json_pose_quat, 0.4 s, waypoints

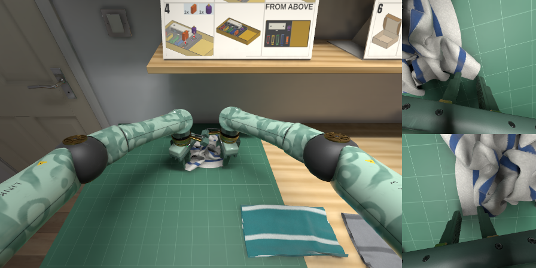R 596 -94 816, -1 4 -100, 99 16 0, 30. L 581 64 814, -3 -4 -100, -89 46 1, 30. Base. Head 0 43. Camera 153 0 1369, 73 0 -68, 0 -100 0
{"right": {"position": [0.596, -0.094, 0.816], "rotation": [0.016, -0.648, -0.761, -0.013], "gripper": 0.030}, "left": {"position": [0.581, 0.064, 0.814], "rotation": [0.021, 0.521, -0.853, 0.008], "gripper": 0.030}, "base": [0.000, 0.000, 0.000], "head": [0.001, 0.750]}

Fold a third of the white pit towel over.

{"right": {"position": [0.593, -0.092, 0.797], "rotation": [0.015, -0.648, -0.762, -0.014]}, "left": {"position": [0.582, 0.064, 0.795], "rotation": [0.020, 0.521, -0.853, 0.008]}, "head": [0.002, 0.751]}
